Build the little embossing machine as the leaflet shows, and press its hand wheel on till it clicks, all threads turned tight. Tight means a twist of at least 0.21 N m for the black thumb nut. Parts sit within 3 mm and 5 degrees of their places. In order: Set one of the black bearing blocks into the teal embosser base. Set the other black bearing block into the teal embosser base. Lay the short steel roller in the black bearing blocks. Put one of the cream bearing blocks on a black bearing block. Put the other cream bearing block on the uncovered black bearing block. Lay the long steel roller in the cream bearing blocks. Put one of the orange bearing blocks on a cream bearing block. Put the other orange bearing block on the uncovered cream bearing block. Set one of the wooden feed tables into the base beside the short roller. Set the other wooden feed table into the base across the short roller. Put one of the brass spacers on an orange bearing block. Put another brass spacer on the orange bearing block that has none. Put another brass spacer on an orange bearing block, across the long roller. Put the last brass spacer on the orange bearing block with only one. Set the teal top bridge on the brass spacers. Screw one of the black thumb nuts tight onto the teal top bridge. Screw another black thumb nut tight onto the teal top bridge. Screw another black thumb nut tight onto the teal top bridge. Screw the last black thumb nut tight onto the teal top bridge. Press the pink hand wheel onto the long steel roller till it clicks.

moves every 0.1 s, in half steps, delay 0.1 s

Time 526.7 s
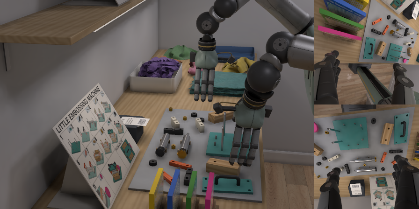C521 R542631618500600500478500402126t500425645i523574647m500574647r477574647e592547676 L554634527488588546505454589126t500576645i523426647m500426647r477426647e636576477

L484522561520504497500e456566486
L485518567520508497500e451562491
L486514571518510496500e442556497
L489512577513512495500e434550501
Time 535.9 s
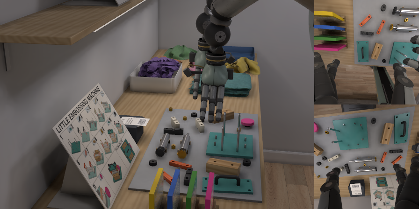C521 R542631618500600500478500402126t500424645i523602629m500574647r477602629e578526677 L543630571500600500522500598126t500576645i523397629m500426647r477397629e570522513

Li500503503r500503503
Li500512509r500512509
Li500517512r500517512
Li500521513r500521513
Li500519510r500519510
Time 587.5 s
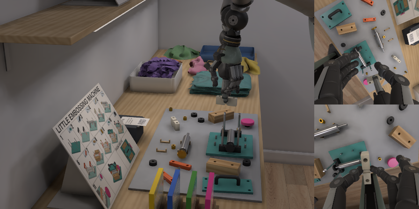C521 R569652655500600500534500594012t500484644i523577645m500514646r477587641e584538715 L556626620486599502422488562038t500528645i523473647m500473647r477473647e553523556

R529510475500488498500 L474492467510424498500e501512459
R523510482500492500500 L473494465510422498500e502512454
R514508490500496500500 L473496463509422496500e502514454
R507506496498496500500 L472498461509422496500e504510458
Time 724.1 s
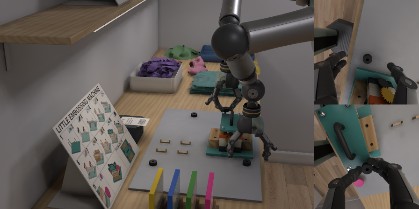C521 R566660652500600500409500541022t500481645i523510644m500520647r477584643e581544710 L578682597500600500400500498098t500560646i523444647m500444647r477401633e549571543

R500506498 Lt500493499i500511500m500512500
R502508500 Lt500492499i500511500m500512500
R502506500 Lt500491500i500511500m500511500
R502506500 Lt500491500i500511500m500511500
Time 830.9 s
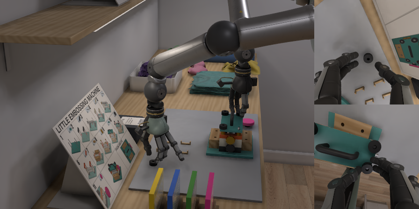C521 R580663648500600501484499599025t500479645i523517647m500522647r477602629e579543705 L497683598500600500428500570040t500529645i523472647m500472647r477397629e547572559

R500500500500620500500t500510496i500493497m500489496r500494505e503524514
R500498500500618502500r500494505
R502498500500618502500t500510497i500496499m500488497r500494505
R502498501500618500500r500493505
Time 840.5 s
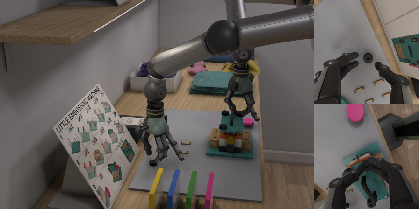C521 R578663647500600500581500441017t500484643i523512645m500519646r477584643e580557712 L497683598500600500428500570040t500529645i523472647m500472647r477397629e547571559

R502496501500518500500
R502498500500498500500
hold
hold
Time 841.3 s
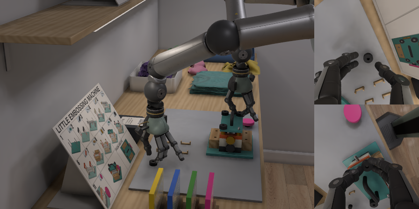C521 R578663647501600500577499437017t500484643i523512645m500519646r477584643e581558713 L497683598500600500428500570040t500529645i523472647m500472647r477397629e547571559

R502498501500520502500
hold
hold
Rt500518492i500488495m500481492r500503498 L500502500
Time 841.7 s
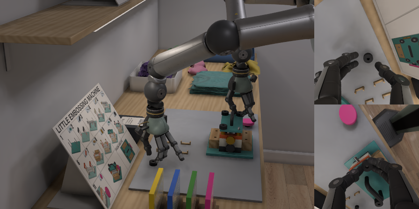C521 R578663647500600500570500429017t500484643i523512645m500519646r477584643e581559713 L497683598500600500428500570040t500529645i523472647m500472647r477397629e547571559

Rt500506498i500496499m500493498r500501499 L496508499
Rt500499500i500501500m500500501r500501500 L496518499
Rm500501500 L496522501
Ri500501500r500502499 L500518502
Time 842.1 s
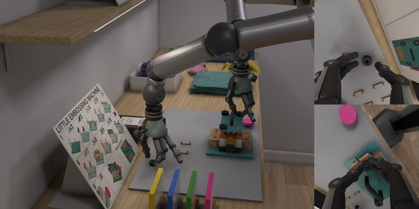C521 R578663647500600500570500429021t500482644i523513645m500521647r477583644e581559713 L496686598500600500428500570040t500529645i523472647m500472647r477397629e548573561

R502498500500502500500t500500499i500501500 L502512500
R501492498t500497500i500505500m500502500r500504498
R501484498t500493500i500511500m500505499r500508495
R502480500t500492501i500512501m500505500r500507496
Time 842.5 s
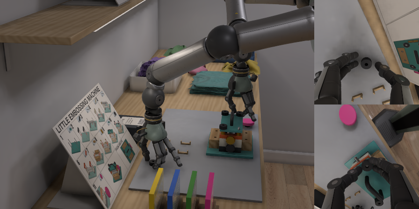C521 R578663648500600500570500428024t500480644i523515645m500522647r477585642e581558713 L495689598500600500428500570040t500529645i523472647m500472647r477397629e548576564

R502484501t500495501m500503500r500511492
R502490501i500503501m500500501r500507495 L504498499
Rr500508494
Rm500498500r500507494
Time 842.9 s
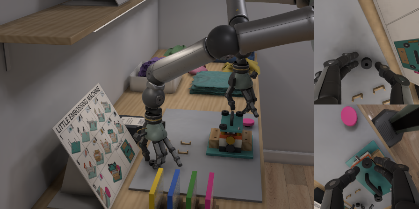C521 R578660647500600500570500428034t500474645i523525646m500526647r477596635e581556714 L495688598500600500428500570040t500529645i523472647m500472647r477397629e548576563

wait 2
Rr500504496
L502500500
hold
Rr500503498 L504500499t500498500i500503500m500502500
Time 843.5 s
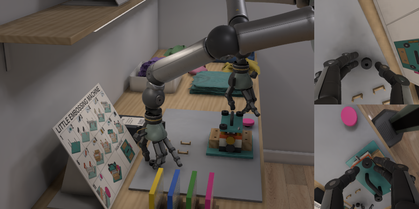C521 R578660647500600500570500428033t500474645i523525647m500524647r477600632e581556714 L495689598500600500428500570040t500529645i523472647m500472647r477397629e548576564

Lt500494500i500506500m500505500
Rr500503497 Lt500491500i500510500m500508500
Li500506500m500510500
Rr500501499 Li500506500m500505500
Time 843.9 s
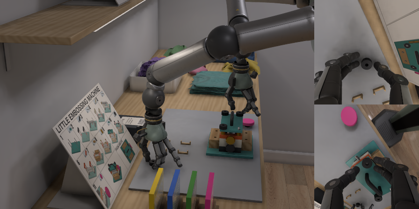C521 R578660647500600500570500428033t500474645i523525647m500524647r477602630e581556714 L495689598500600500428500570031t500525645i523476647m500476647r477397629e548576564

Lt500499500i500502500m500501500
Lt500495498i500504498m500503498r500502502
L504500501t500491497i500506498m500507498r500505504
Lt500488496i500508497m500510497r500506505
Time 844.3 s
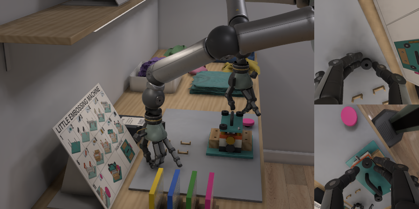C521 R578660648500600500570500428033t500474645i523525647m500524647r477603629e581556714 L495689598500600500428500570025t500522645i523482646m500479646r477398630e548576564

Lr500506505
L504500499i500505499m500511497r500506505
Lt500490497m500512497r500506505
Lr500507505
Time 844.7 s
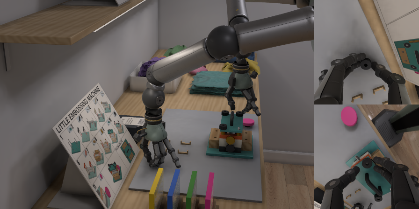C521 R578660648500600500570500428033t500474645i523525647m500524647r477603629e581556714 L495689598500600500428500570023t500519644i523489644m500479647r477405636e548576564

Lr500507504
Lr500506504
R502496500500502500500 L504498499r500506504
R505486503500508502500 L503486497r500506503
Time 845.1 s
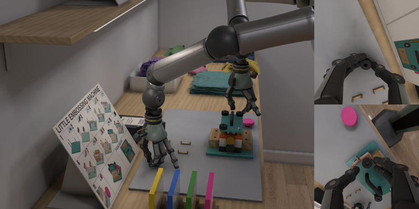C521 R578660648500600500569500428033t500474645i523525647m500524647r477603629e581556714 L495689598500600500428500570023t500519644i523490644m500479647r477413641e548576564

R509474512501514504500 L504470499500498500500m500514496r500503502
R517470527503520505500e511466522 L511450502500490500500i500502500
R527472543504526507500e516448525 L523438503500480500500m500516495r500502501
R533478552504538509500e521462530 L534442506500470500500r500500499
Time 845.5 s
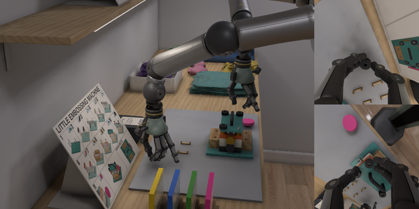C521 R579655650498600501562502422033t500474645i523525647m500524647r477603629e582552716 L496683598500600500426500567023t500518644i523491644m500478647r477416643e548572561

R536488557503548514500e525488535 L545450510500464500500
R542498572504558516500e532502548 L563446514500458500500t500492497i500499500m500513496r500501500
R546506584502562518500e538510557 L578438518502454500500t500492498r500504502
R543520576500558518500e531522544 L589440522502454500500t500493498r500505502
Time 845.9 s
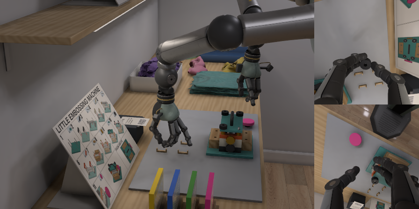C521 R587653666488599506525509404033t500474645i523525647m500524647r477603629e588547724 L508670601499600500409499542022t500518644i523492644m500478647r477418643e547566550

R537534559498556519500 L594442523500452500500i500499500m500514496e503470477
R529554545498554519500 L598452522500450498500r500502501e498468492
R521568536498550519500 L599460520501450498500i500499500e497464497
R514574523496546517500 L602462521501450498500m500513496e499458504
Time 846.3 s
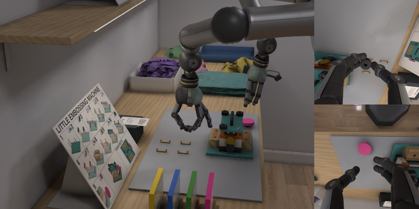C521 R594662679478597512482508402033t500474645i523525647m500524647r477603629e593555732 L529658607499600500400499506023t500519645i523491644m500478647r477422645e548560543

R511570512496540517500e509580502 L600462524500450498500e500456516
R510556506497530513500 L604464523500450498500e498456525
R504536501498518509500 L604462523500450498500e498460533
R502524500497512507500 L598466522501452498500e499458537
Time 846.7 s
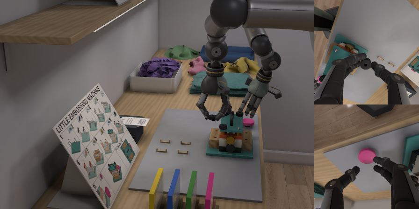C521 R596676682472595516456502410033t500474645i523525647m500524647r477603629e594571731 L550650612499600500405499469023t500519645i523490644m500478647r477422645e548550545

R503516497499508504500 L582474518501454498500e501468537
L562490512500460498500
L545508510500468498500
L530532505502470500500
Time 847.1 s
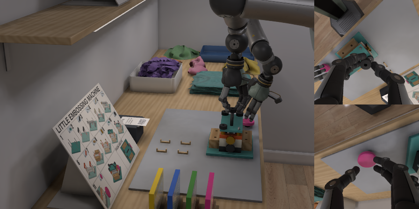C521 R596679682470594517451500413033t500474645i523525647m500524647r477603629e595575730 L565646616499600500418500443023t500519645i523490644m500478647r477422645e547544553

L519550504502470500500
L511548502500476498500
R502498500 L506534499500484500500
L504518499500490500500
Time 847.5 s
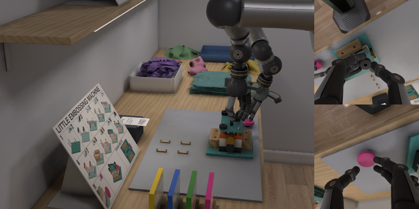C521 R596679682470594517451500413033t500474645i523525647m500524647r477603629e595575731 L570656617500600500432500426023t500519645i523490644m500478647r477422645e546552556

L502510500500494500500
L502504500
hold
L501500498
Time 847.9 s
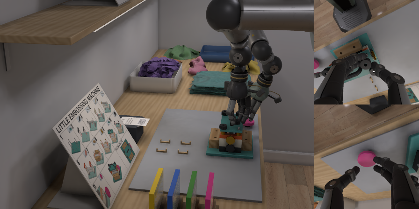C521 R596679682470594517452500413033t500474645i523525647m500524647r477603629e595575731 L570658617500600500435500424023t500519645i523490644m500478647r477422645e546555557

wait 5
R501498496
hold
Lm500514495
hold
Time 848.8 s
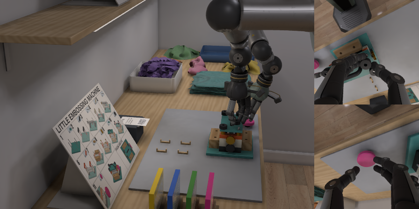C521 R596679682470594517452500413033t500474645i523525647m500524647r477603629e594575730 L570658617500600500435500424023t500519645i523490644m500478647r477422645e546555557

hold
Rt500497501i500504501m500503501
Rt500486504i500517503m500514503
Rt500472505i500544501m500532504
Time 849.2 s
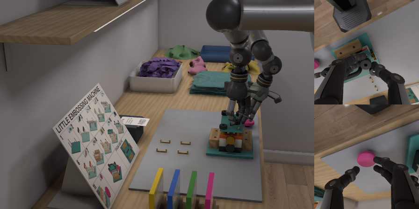C521 R596679682470594517452500413033t500474645i523525647m500525647r477603629e594575730 L570658617500600500435500424023t500519645i523490644m500479647r477422645e546555557

Rt500459501i500565487m500542500
Rt500463497i500559480m500536496
Rt500475496
Rt500485496i500517489
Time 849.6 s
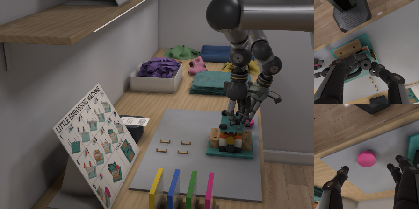C521 R596679682470594517452500413108t500439649i523585641m500564649r477603629e594575730 L570658617500600500435500424023t500519645i523490644m500479647r477422645e546555557

Rt500491497m500504499
Rt500496498i500503498
Rt500502499m500496500 L503498497
Rt500506499m500491500 L505500497
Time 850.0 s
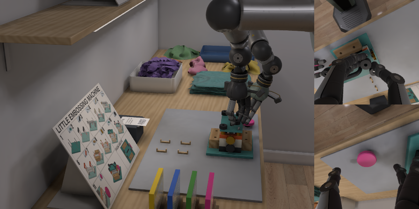C521 R596679682470594517452500413126t500425645i523602629m500574646r477603629e594575730 L570658617500600500435500424023t500519645i523490644m500479647r477422645e546555557

Rt500509500m500489500 L507502494
Rt500510500m500489500 L508504492
Rt500510500m500489500 L508504492
Rt500508500m500489500 L509502494
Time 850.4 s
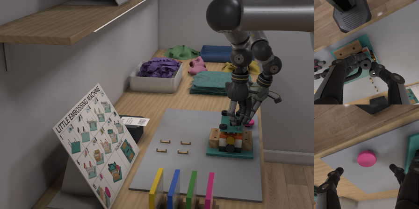C521 R596679682470594517452500413111t500434645i523602630m500562647r477603629e594575730 L571659616500600500435500424023t500519645i523490644m500479647r477422645e546555556

Rt500507500m500489500 L509502494
Rt500506500m500489500 L507504494
Rt500507499m500495500 L505506497
Rt500508499m500495500 L503508497
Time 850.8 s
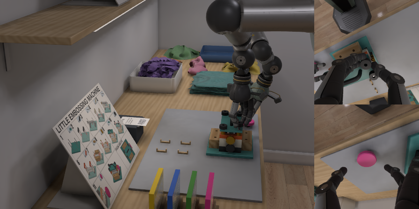C521 R596679682470594517452500413089t500443646i523602630m500549647r477603629e594575730 L572660615500600500435500424023t500519645i523490644m500479647r477422645e546556556

Rt500508499m500496500 L503508497
Rt500509500 L502506500
Rt500504500i500499500m500488499r500498502 L502504500
Rt500498500i500500499m500499500r500500501
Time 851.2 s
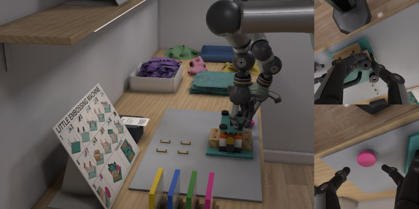C521 R596679682470594517452500413075t500451645i523602630m500544647r477603629e594575730 L572662614500600500435500424022t500519645i523490644m500479647r477422645e546557556

Rt500499500
Rt500503500
hold
Rr500501499 L501500498500526500500
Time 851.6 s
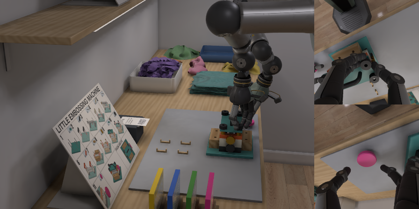C521 R596679682470594517451500413073t500451645i523598633m500542647r477602630e594575730 L572662615500600500435500424022t500519645i523490644m500479647r477422645e546558556

Ri500504496 L500500500500574502500e499482504
L498498500500606502500
L499498502500616500500i500501500m500514496
Rr500502498 L500500502500620500500e501478512
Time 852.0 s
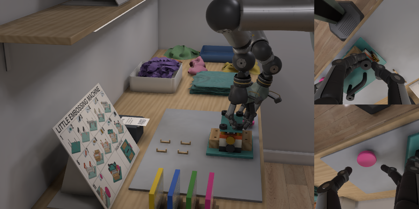C521 R596679682470594517452500413070t500455645i523598633m500543647r477601631e595575730 L572662615500600500408500462022t500519645i523490644m500479647r477422645e546555557

Ri500504496 L500500502500618500500
L502500501498618500500
L502500501500620500500
L502500501500618500500i500499500m500513496e504480516
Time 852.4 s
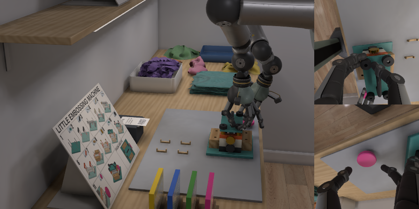C521 R596679682470594517451500413070t500455645i523598633m500543647r477601631e595575730 L572662615500600500412500548022t500519645i523491644m500479647r477422645e546550560

Ri500504496 L504500501500618500500
L504498499500616500500t500493498m500512496
L506500499500618500500m500513496e505476521
L506500499500618500500t500496499m500507498
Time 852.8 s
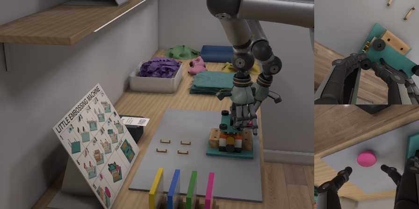C521 R596679682470594517451500413070t500455645i523598634m500543647r477601631e594575730 L572662616501600500483500598022t500519645i523490644m500479647r477422645e547546563

Ri500504496 L506498499500620500500t500499500m500500501
L505498497500592500500t500501500m500499500
L503500497500542500500i500499500
L503500497500512500500t500501499i500498500m500500499
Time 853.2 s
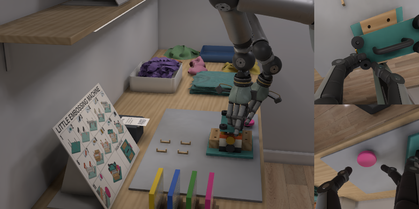C521 R596679682470594517452500413070t500455645i523597634m500543647r477601631e594575730 L573662616500600500560500580025t500520645i523490644m500477647r477422645e548541567

Ri500504497 Lt500501499m500499499
Lt500505500i500494501m500496500r500498499
Lt500505500i500490501m500495500r500487493
Ri500504496 Li500489502m500497500r500484491
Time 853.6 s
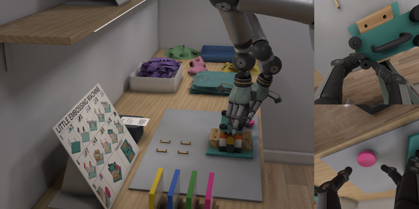C521 R596679682470594517452500413070t500455645i523598633m500543647r477601631e594575730 L573662616500600500564500577028t500522645i523488644m500476647r477422645e548541567

L500500498m500499500r500484490
Ri500504497 Li500495501m500502500r500487491
Ri500502498 Lm500503500r500490492
Ri500504496
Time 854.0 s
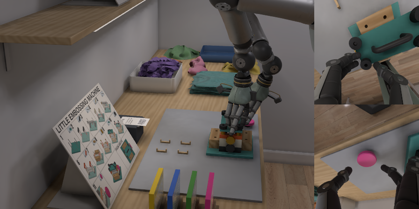C521 R596679682470594517452500413070t500455645i523599632m500543647r477601631e594575730 L573662616500600500564500577035t500526645i523478646m500473647r477404635e548541567

Ri500502498
L501498498500492500500r500496496
L501498498500450500500r500496496
L500498500500406500500e495516489
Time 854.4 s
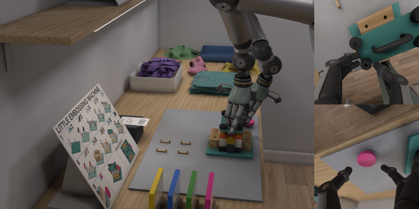C521 R596679682470594517452500413070t500455645i523603629m500543647r477601631e594575730 L573662616500600500562500578033t500526645i523476646m500476647r477401633e548541567

L498498500500386500500
L500500498500382502500
L500500498502380501500e498522484
L500498498502382501500
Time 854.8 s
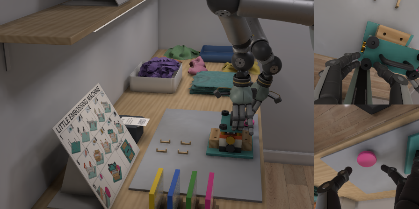C521 R596679682470594517451500413070t500455645i523603629m500543647r477601631e595575730 L572662615501600499488501599032t500526645i523476646m500476647r477401633e547546563

L498498499500380502500
L500498498500382500500
L501500498502382500500r500496496e498522484
L501498496502380500500t500499500i500501500m500502500
